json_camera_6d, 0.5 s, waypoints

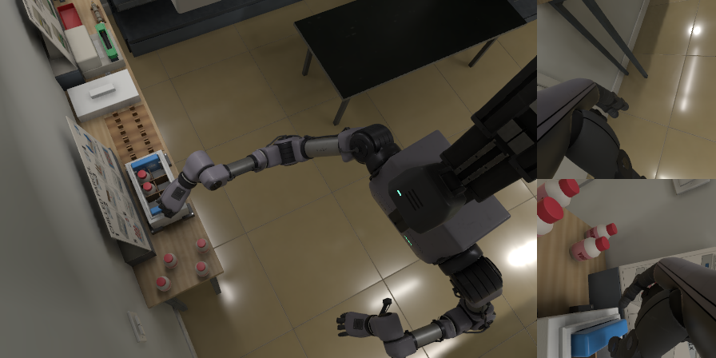R -351 94 1405, -58 24 78, -28 84 -47, 23, tips 15 20 124, 23 72 125, 5 44 74, -11 40 66, -27 38 59. L 319 512 1436, 25 45 86, 94 9 -32, 96, tips 15 12 123, 26 -105 124, 5 -106 125, -16 -106 122, -40 -102 103. Base. Camera 2369, 7 -37 -93
{"right": {"position": [-0.351, 0.094, 1.405], "rotation": [0.762, 0.491, 0.423, -0.282, 0.839, -0.466], "gripper": 0.023, "thumb": [0.015, 0.020, 0.124], "index": [0.023, 0.072, 0.125], "middle": [0.005, 0.044, 0.074], "ring": [-0.011, 0.040, 0.066], "little": [-0.027, 0.038, 0.059]}, "left": {"position": [0.319, 0.512, 1.436], "rotation": [0.219, -0.890, 0.399, 0.944, 0.090, -0.319], "gripper": 0.096, "thumb": [0.015, 0.012, 0.123], "index": [0.026, -0.105, 0.124], "middle": [0.005, -0.106, 0.125], "ring": [-0.016, -0.106, 0.122], "little": [-0.040, -0.102, 0.103]}, "base": [0.000, 0.000, 0.000]}

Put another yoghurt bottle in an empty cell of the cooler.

{"right": {"position": [-0.234, 0.212, 1.389], "rotation": [0.788, 0.460, 0.409, -0.257, 0.850, -0.460], "gripper": 0.022, "thumb": [0.015, 0.020, 0.124], "index": [0.023, 0.072, 0.125], "middle": [0.005, 0.044, 0.074], "ring": [-0.011, 0.040, 0.066], "little": [-0.027, 0.038, 0.060]}, "left": {"position": [0.319, 0.512, 1.437], "rotation": [0.219, -0.890, 0.399, 0.944, 0.090, -0.318], "gripper": 0.096, "thumb": [0.015, 0.012, 0.123], "index": [0.026, -0.105, 0.124], "middle": [0.005, -0.106, 0.125], "ring": [-0.016, -0.106, 0.122], "little": [-0.040, -0.102, 0.103]}, "base": [0.000, 0.000, 0.000]}
